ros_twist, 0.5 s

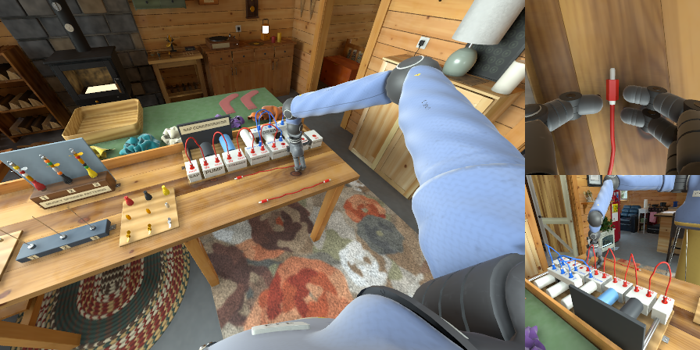R 849 -434 7, -1 -20 -98, -99 12 -1, 22, tips 0 -23 158, 15 22 160, -15 21 160. Base. Head -16 46. Camera 122 -15 760, 67 -19 -72, -28 -96 0

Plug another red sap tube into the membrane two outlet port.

twist: {linear: {x: -0.001, y: 0.000, z: -0.009}, angular: {x: 0.00, y: 0.00, z: 0.00}}
gripper: {position: 0.007}
thumb: {thumb_x: 0.000, thumb_y: 0.005, thumb_z: 0.000}
index: {index_x: 0.000, index_y: -0.010, index_z: 0.000}
middle: {middle_x: 0.000, middle_y: -0.009, middle_z: 0.001}
cmd_vel: {linear: {x: 0.000, y: 0.000}, angular: {z: 0.000}}
head: {pan: 0.00, tilt: 0.00}
